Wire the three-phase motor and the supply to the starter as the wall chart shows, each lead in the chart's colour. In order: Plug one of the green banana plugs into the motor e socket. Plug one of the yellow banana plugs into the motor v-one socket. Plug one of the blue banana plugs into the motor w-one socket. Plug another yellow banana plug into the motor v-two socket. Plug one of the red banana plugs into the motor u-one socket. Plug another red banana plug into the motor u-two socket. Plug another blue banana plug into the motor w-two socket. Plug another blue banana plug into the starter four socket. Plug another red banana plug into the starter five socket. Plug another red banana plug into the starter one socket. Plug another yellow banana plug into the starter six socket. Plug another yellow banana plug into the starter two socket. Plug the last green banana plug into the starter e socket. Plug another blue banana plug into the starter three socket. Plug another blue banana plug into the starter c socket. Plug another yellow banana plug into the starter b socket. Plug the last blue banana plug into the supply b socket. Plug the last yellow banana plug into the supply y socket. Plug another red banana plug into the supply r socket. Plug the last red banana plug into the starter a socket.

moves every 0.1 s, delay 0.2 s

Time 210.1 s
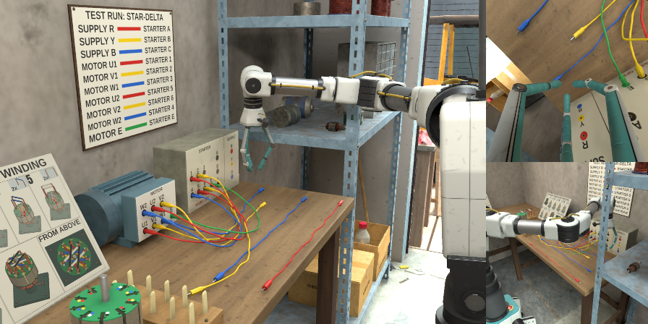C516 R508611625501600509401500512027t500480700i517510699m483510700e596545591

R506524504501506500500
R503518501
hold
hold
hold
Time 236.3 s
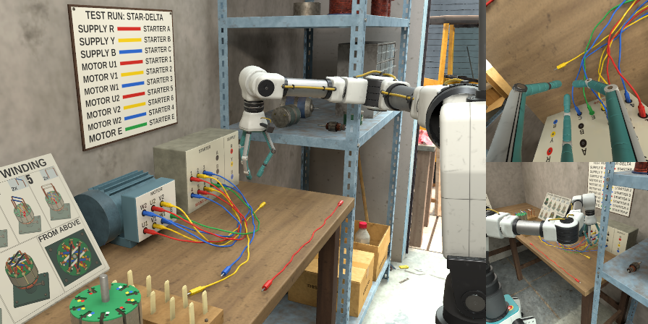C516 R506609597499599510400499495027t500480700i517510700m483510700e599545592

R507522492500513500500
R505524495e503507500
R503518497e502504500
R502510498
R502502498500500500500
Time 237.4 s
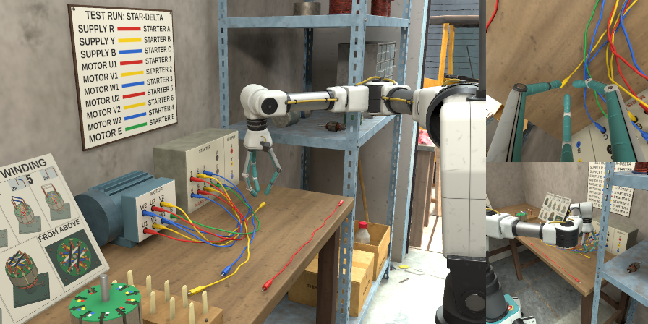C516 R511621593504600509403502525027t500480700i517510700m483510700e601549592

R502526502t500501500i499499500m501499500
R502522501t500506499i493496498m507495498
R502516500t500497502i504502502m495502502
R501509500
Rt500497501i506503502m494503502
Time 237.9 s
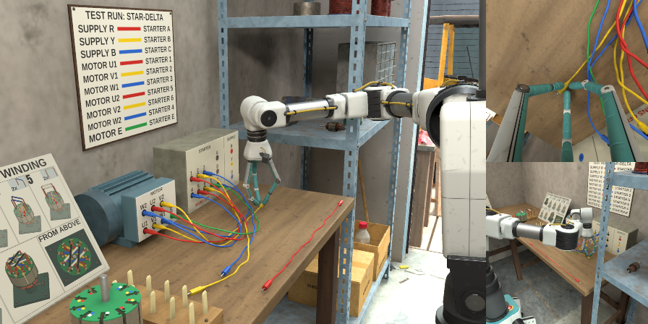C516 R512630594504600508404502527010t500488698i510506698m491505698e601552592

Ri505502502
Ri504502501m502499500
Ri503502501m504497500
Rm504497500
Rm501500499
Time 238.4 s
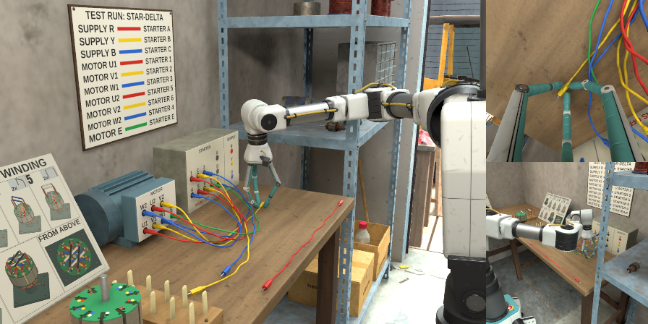C516 R512632594504600509404502527015t500485699i510506698m487508700e600553592

Rt500507498i493497498m509495496
Rt500514495i485491494m517490492
Rt500519493i479487491m521487491
Rt500519493i483488492m515488493
Rt500517494i483488492m512488494
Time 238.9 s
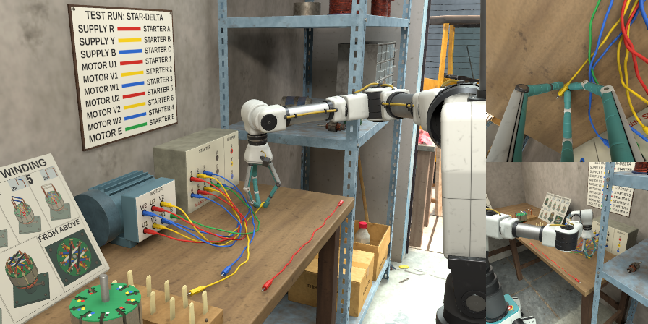C516 R512632594504600509404502527007t500486698i507505697m495505697e600553592

Ri484487492m511487494
hold
hold
R501498499
R501493499i485486492m510486494
R500485499
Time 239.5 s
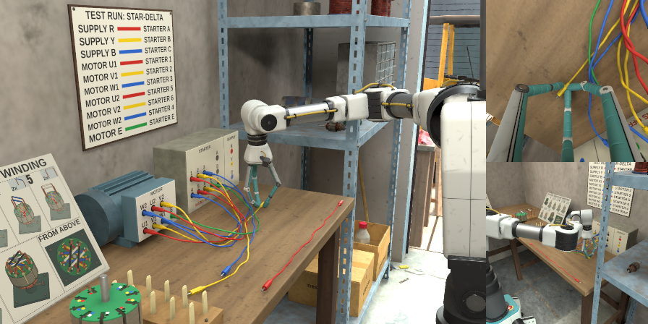C516 R512632594504600509404502527005t500486698i506504697m496505697e600553592

R499476500500499501500t500516495i489487494m507488496
R498468501500493501500t500513496i493490496m503491498
R497465503500486501500t500514495
R496466505500478501500m503491498e503487501
R494468506500472502500t500515495e504487501
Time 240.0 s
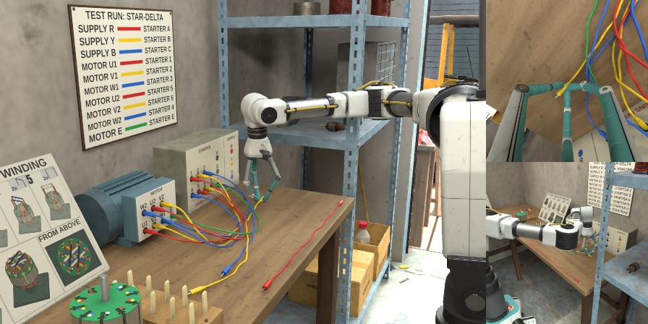C516 R511626595503600509403501525006t500486698i506504697m495504697e601551592

R494473507501469503500
R493477507501468503500
R493481507502468503500t501516495i493489496m502490498
R492484508503468503500
R492487508504468503500
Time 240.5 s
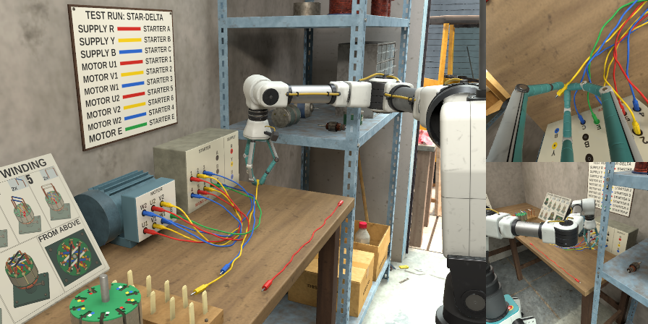C516 R508614598497600509401498486006t500486698i506504697m495504698e603546593

R491488508504468503500
R490490508504467502500t501517494i494488495m501491498
R489492509505467502500
R487495510506468502500e499498500
R486497511506469502500e497498500
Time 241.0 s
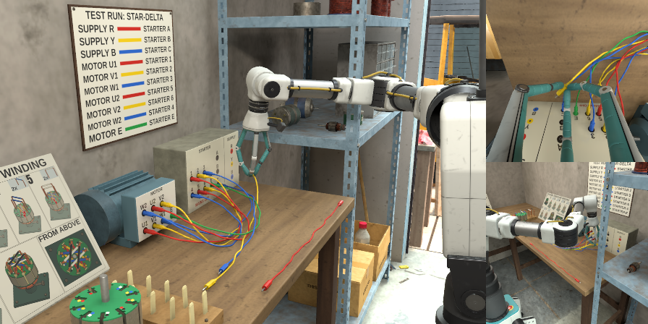C516 R504608602488599510419496441006t500486699i506504697m494504698e604546593

R484500512506469502500
R482502512506471501500
R481505513505477501500
R480507512504484500500
R481509510
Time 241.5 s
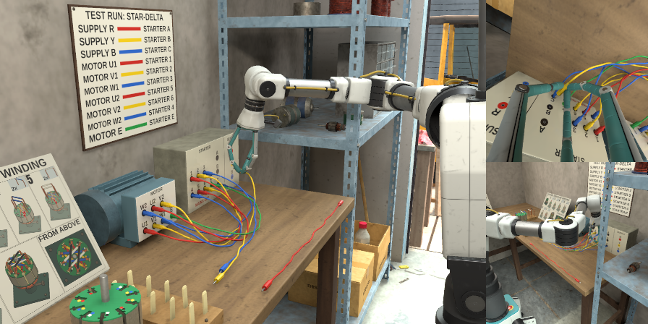C516 R497608607481598510455501411006t500486699i506504697m494504698e602545593

R483508508
R489505505
hold
hold
hold
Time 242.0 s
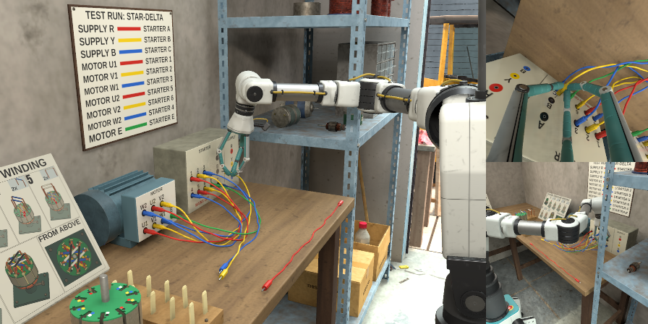C516 R489612612479597510468503405006t500486699i506504697m494504698e595547591

R498499501501498500500
R494499503501497500500
R493499504
R494498503
R495497502
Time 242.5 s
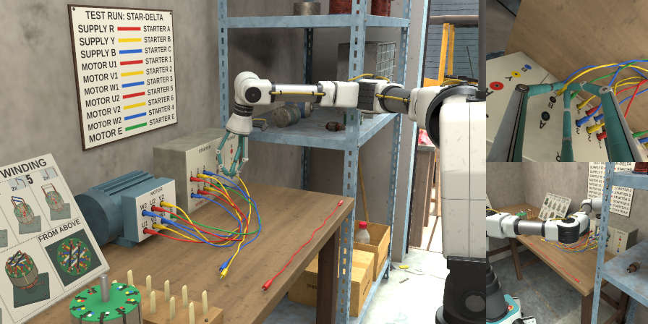C516 R487612613479597511469504405006t500486699i506504697m494504698e594547591

R496497501
R496496501
R496495501
R495495502t501519492i492487494m503489497
R494495502t501521491i489485493m505488496
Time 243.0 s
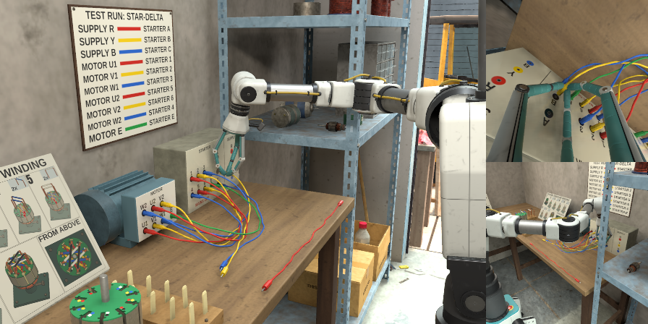C516 R485612614479597511470504405006t500486699i506504697m494504698e591547590

R495496501t501521491i487483491m507486495
Rt501518493i487483492
Rt501518494m506486496
Rt501519493m505486496
hold
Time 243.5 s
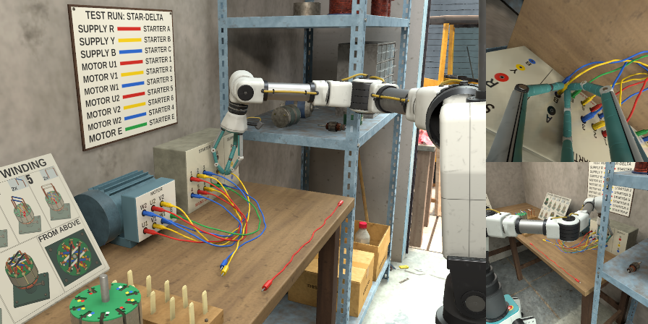C516 R484611615480597511470504405005t500486698i506504697m495504698e589547590

hold
R500498499t500510497i494491496m502493498
R501498498t500500501i500500501m501500500
R502499498502501504500t500499500i501500500m499500500
R503499498503502507500t500499499i501501500m498501500
R505500498504502509500t500499499i501500499
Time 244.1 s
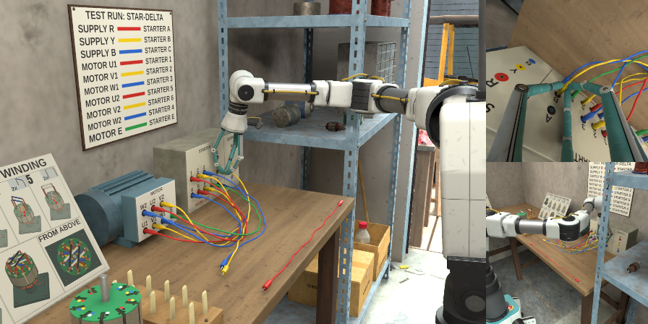C516 R484611615479597511470504405008t500484699i507504698m495504698e590547590

R505501498504502509500m498500500e524502505
R504501498503501507500e519502503
Rt500502500i502499500
Rt500503500
Rt500499501i504501503m499499501
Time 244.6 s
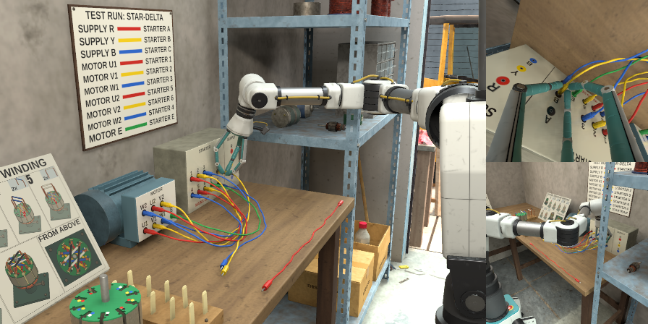C516 R484611615468593516467505406011t500483698i508505697m493505698e599548592

Rt500497501i501500503m497501501
Rt500501500i499499500m502498499
Rt500513496i485492493m515490493
Rt500523491i474485486m527483486
Rt500524490i474484486m528482484
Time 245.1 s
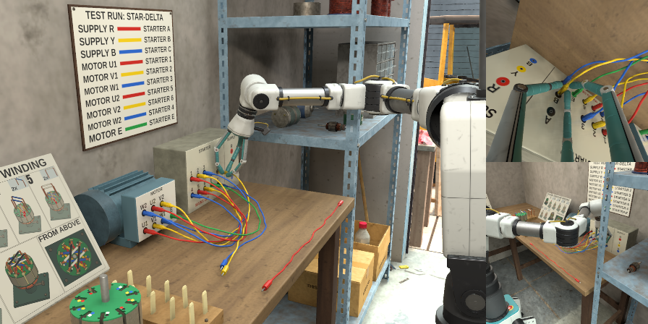C516 R484611615468593516467505406011t500484699i509505698m492505698e600548592

Rt500524490i476484487m527481485
hold
Rt500523491i476483487
Rm526480484
hold
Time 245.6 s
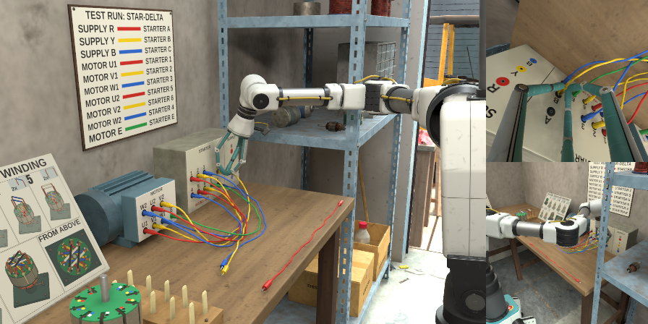C516 R484611615468593516467505406004t500487697i505504696m497505697e600548592

hold
R499498499t500530487i469479481m534475478
R497497499t500532486i467478480m535474476
R495497499i467477479m536474475
R494497500
R492497501
R491498501m534473476
R490498501
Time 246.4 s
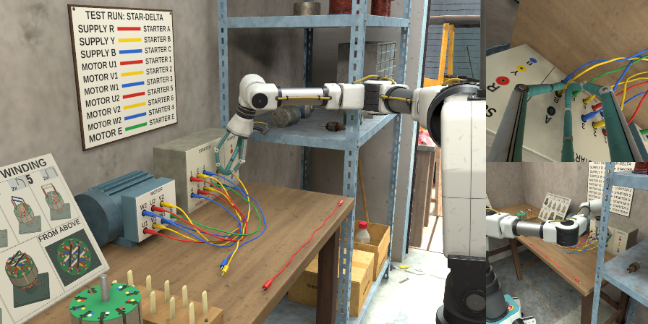C516 R484611615468593516467505406003t500487697i506504696m498504697e598548592

R490498501
Ri463479478m535476476
hold
hold
R494498500
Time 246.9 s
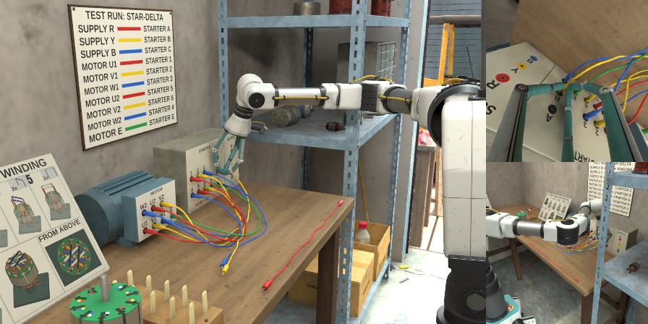C516 R483611616469594516467505406003t500488697i506504696m499504697e596548591

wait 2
R497498498t500524490i472483484m527481483
R500499497t500508497i490494496m510493495
R500499497t500499500i501500500m500501500
R500499497t500499500i501501500m499501500
Rt500499500i501501500m499501500
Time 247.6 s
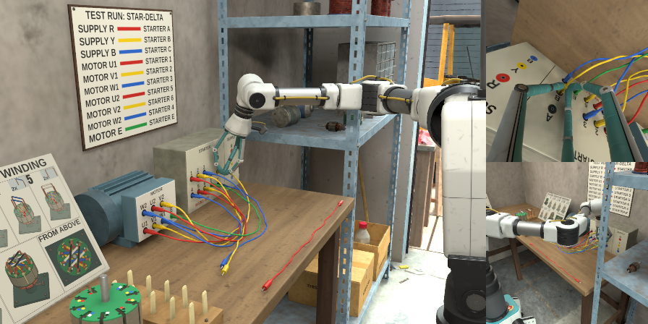C516 R483611615468593517467505406005t500486697i506504697m498505697e597548591

Rt500499500i501501500m499501500
Ri502501500m499501500
R501497497t500499500m498501500
R505490493
R510482486t500499499
R513475472501495498500t500500499
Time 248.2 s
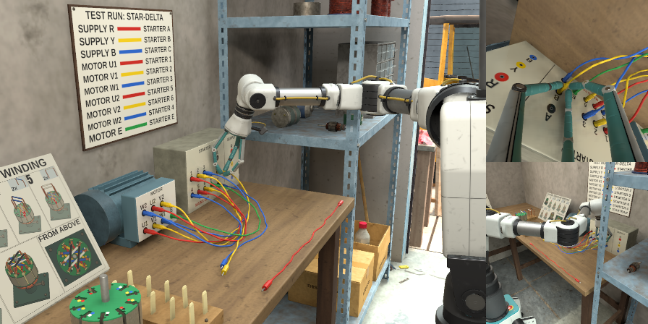C516 R482611615468593516467505406012t500483698i510506697m495507697e597548592

R514472459502489496500t500499501i504502501m494502501
R512475446503481493500t500499502i506503502m491503501
R509480439503476492500m491503501e497488500
R506485434503472491500t500499501i504501501m494501501
R504489433503471490500i502501501
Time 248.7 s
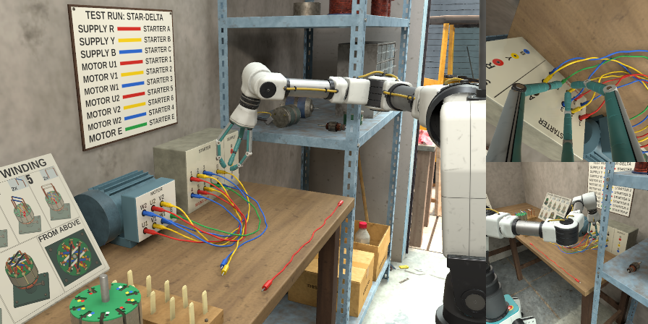C516 R488602600470594515482509402021t500481698i514509699m487509698e601545592

R502493432502470490500
R501495433502470491500
R500497433501470492500
R500499433501470492500
R499501433500470492500e470496491
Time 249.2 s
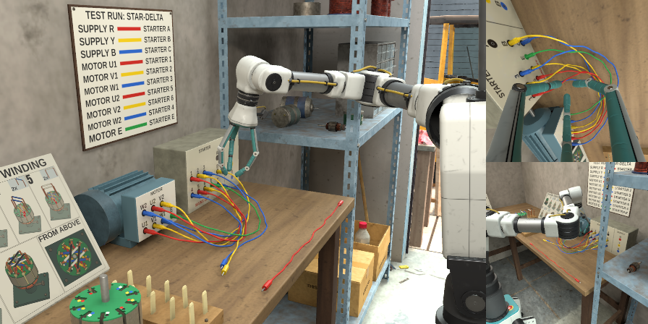C516 R490598571478597508526513404026t500480699i517510700m483510699e594542591

R499503433500469493500e470495490
R499504434499469493500
R499505434499469494500
R498508434498469495500
R497510434498469496500
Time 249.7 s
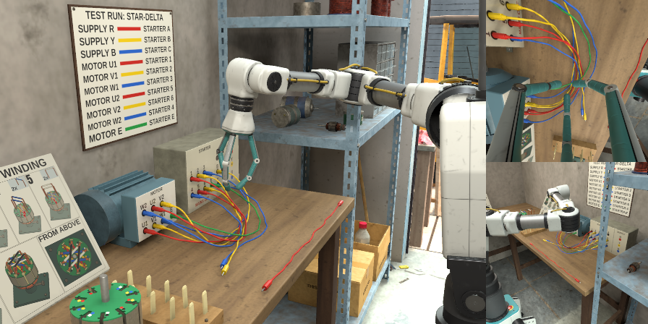C516 R490600542487599500567509426026t500480699i517510700m483510699e581540587

R497513434497469496500e464506481
R497516435497470497500e465507480
R498520439498471498500
R498523444498473499500
R499525454498479500500
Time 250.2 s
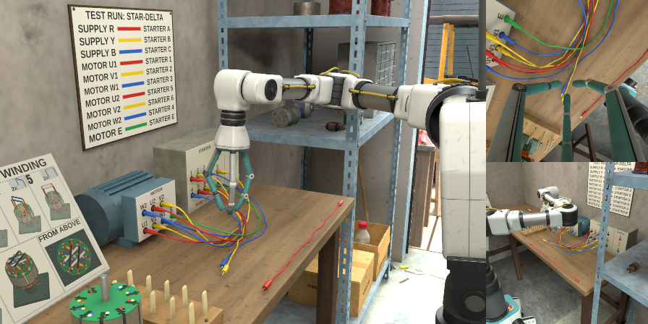C516 R490605514495600493593502464026t500480699i517510700m483510699e565541578

R499527464499486500500
R500528476
R500526485
R500517492
R501508497
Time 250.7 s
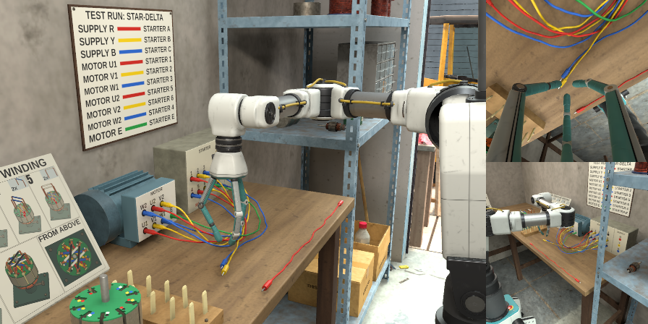C516 R490617497498600491599501488026t500480699i517510700m483510699e554548571

hold
hold
hold
R498504493500501500500t500502500i497498499m502499500
R496509487501504500500t500504501i496497500m504498501
R495514482503506499500m503498500
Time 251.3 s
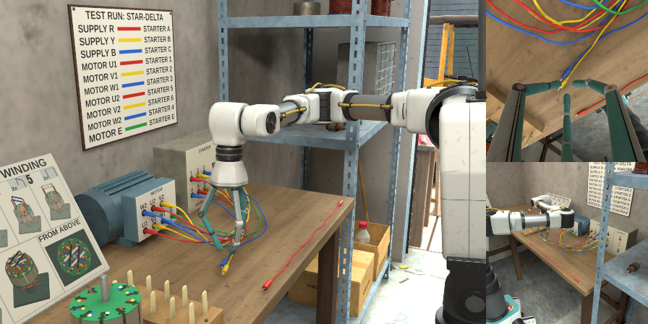C516 R490621496498600491599501488026t500480699i517510700m483510699e554551570

R495517482506508498500t500504499i494497498m506497498
R497519486507506498500t500501500i499500500m501500500
R498520490507503498500e486504485
R499517494m498501501
R501513497
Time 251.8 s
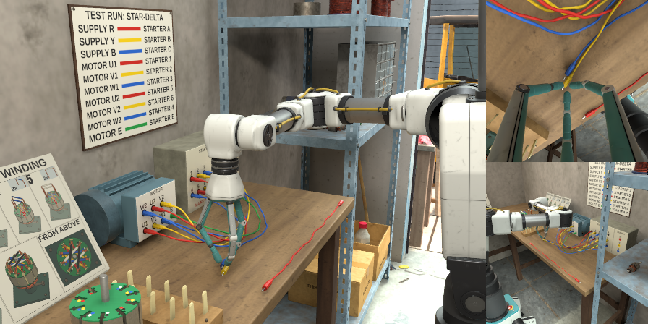C516 R488627491499600496598500480014t500486699i511506698m489507699e548553564

R506508497
R511504497
R515501496
R516500496t500499499i503501500m498501500
R512493498t500496499i506503500m496502500
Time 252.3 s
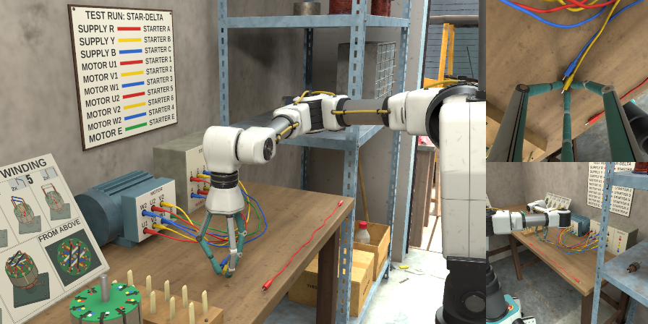C516 R489632490500600500598500480018t500484700i512508700m487508700e546554562

R507484500498499500500t500495499i507504500m495503500
R503474505495495502500t500497500i504502500
R502471511492490502500t500500501i500501500m499501500
R502475515493488502500i498499500
R502482516495489501500
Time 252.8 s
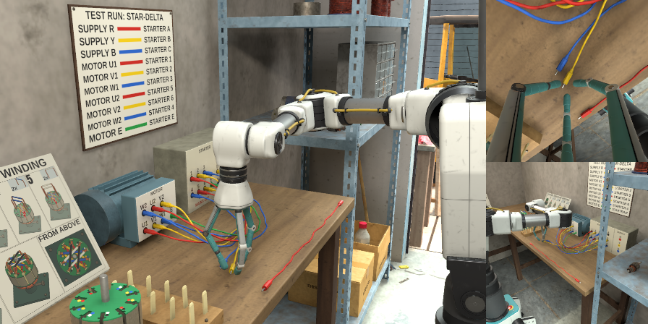C516 R493628489499600498598500481029t500479699i519511699m482510699e549553565

R501490511498493501500
R500495505
hold
hold
hold
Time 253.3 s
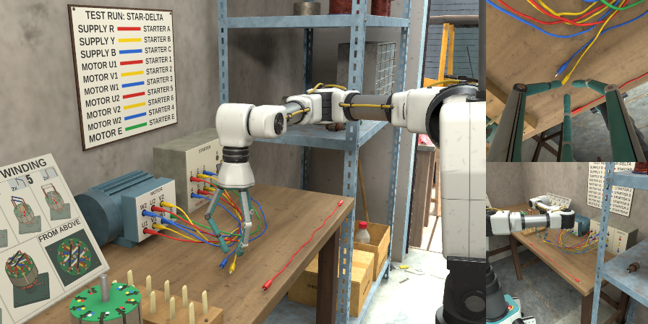C516 R493621495498600490600502494027t500480700i517510699m482510699e555551571

hold
R500508502500497500500t500505500i496498500m504497500
R499517504500494500500
R499525505500494500500t500503499i498499499m502499499
R500526502t500508497i491494497m510495497
R501523499501498500500t500500499i500500501m501500500e501510499
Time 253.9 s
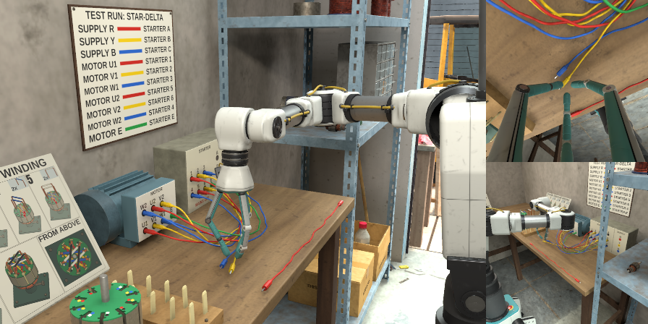C516 R493624496498600490600502499019t500485700i514508699m486508699e555552571

R501518498t500498501i501501501e500507499
R500510498
R500505499500500500500
Rt500502500i500499501m501499500
Rt500504500i499498501m503498500
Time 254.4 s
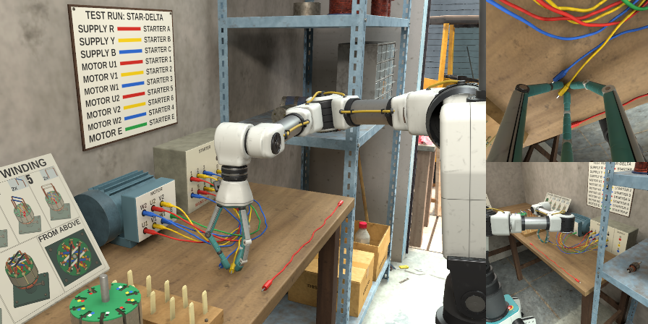C516 R493632496498600491600502501016t500485699i511507698m487507699e555556571

R501503498t500504500
Rt500499500m499500500
Rt500506498i495496498m508495497
Rt500514495i486491495m517490493
Rt500520492i479487491m523486489
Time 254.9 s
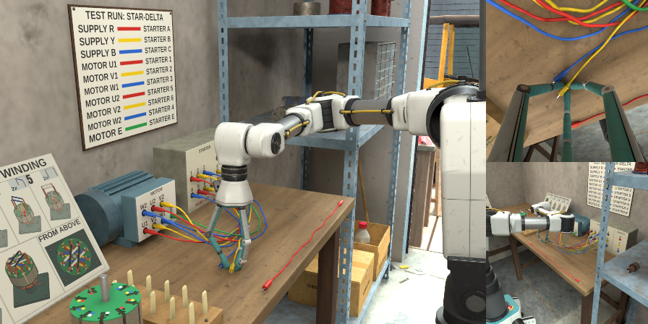C516 R493632496498600491600502501014t500486699i510507698m488507699e555556571

Ri482488492m517487492
Ri483487491m512486493
Ri483487492m511486494
Rm511485494
hold
Ri484486492
R502498498
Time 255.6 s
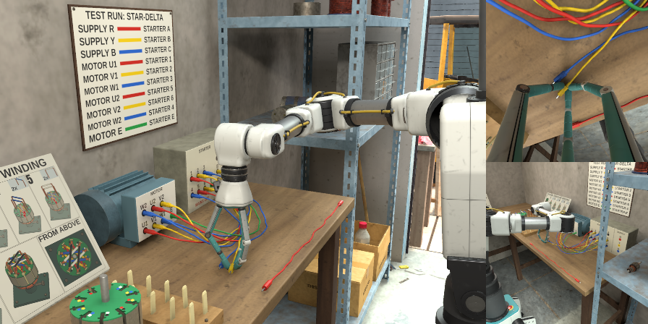C516 R492632496498600491600502501006t500487698i506506697m496506697e556556571

R501493498m510484494
R500485499
R496476500500502500500t500516495i489488494m507486495
R490471502500508500500t500514496i494490496m503488497
R482472504500516499500
R474479507501522499500t500517494
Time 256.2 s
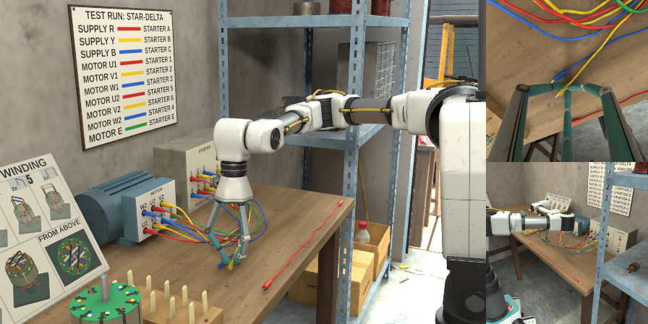C516 R492628496498600491600502501006t500487698i506505697m495504697e555554571

R471490508501526499500i494490496
R469502509500527500500
R471512508500526501500
R477520507500521501500t500518493i495490496m502489497e494509493
R484524504500515500500
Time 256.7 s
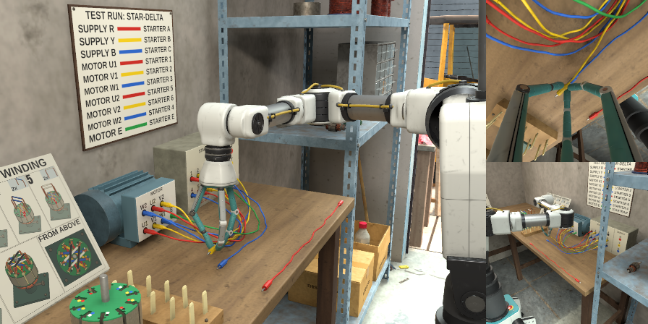C516 R482621499497600492595501470006t500486699i506505697m494504698e551551568

R491524502
R496521500t500513496i496492497m503493498
R498512500t500504499i499497499m501497499
Rt500499500i501500500m499500500
R501501498t500498500i501500500m498500500
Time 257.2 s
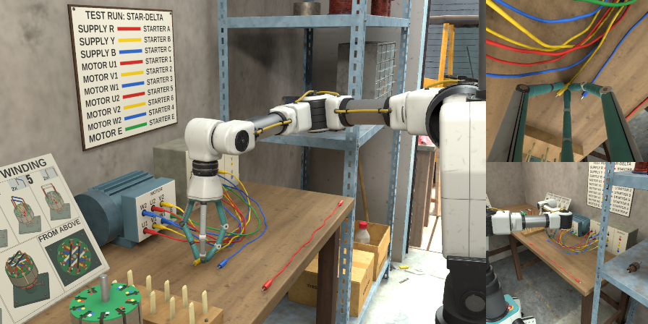C516 R474631502495600492587500451006t500486699i506505697m494504698e549555565

Rt500498500i501500500m497500500
Rt500498500i502500500m497500500
Rt500495500i506502500m493502500
Rt500493501i509503501m491504501
Rt500492501i510503502
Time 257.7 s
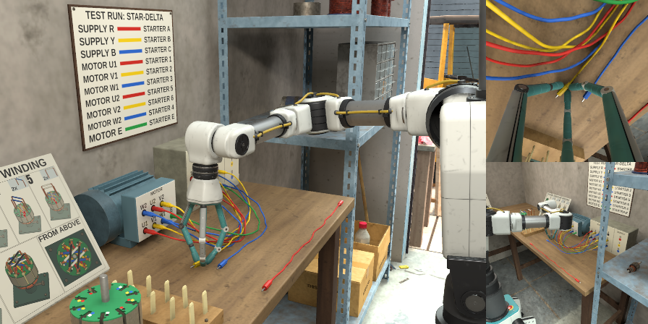C516 R474632502495600492587501451011t500485698i507507697m492506698e549556565

Rt500493502i509503503
Rt500498501m499501501
R501498499t500505499i497498500m506496499
R501494499t500513496i487493496m515491495
R501486499t500519494i479488492m522487491
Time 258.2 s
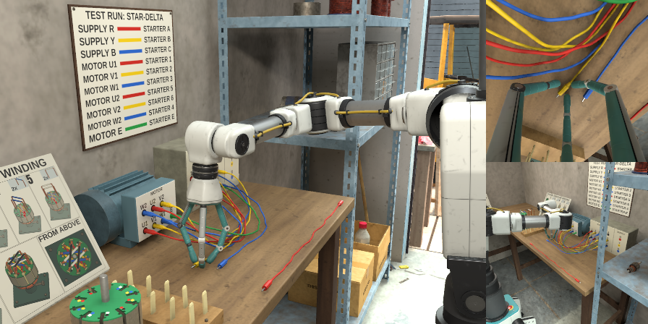C516 R474632501495600492587501451026t500478699i514508698m483510699e549556565

R501478499t500496502i507504502m493504502
R501473499t500489504i513508505m487508505
R500473499t500489503i512508504
R500481499t500498501m496503501
R501490499
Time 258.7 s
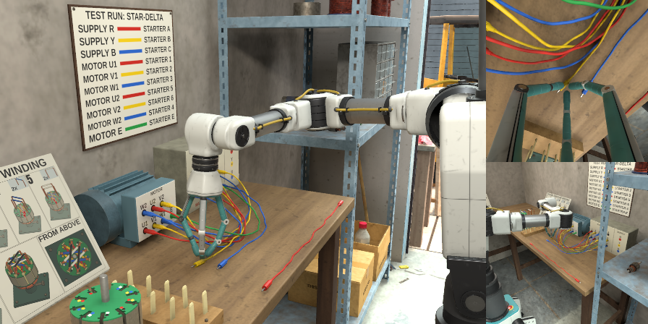C516 R474626502495600492587501451019t500482699i513508698m487507698e549553565

hold
hold
hold
R509499499500498500500
R519499499500494500500
R529499499500489500500
